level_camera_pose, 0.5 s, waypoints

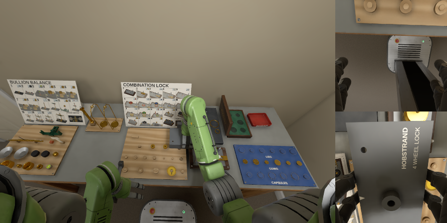R 98 657 334, 1 100 -1, -3 -1 -100, 90, tips 18 -53 147, 18 53 147, -18 53 147, -18 -53 147. L -183 680 87, 0 100 0, 100 0 -2, 126, tips 18 74 147, 18 -74 147, -18 -74 147, -18 74 147. Base. Camera 800, 0 79 61, 100 0 0
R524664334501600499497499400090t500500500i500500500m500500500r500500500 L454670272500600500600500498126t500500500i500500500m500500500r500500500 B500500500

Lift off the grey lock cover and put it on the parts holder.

R489678350500600500497500400076t500515500i500476500m500475500r500525499
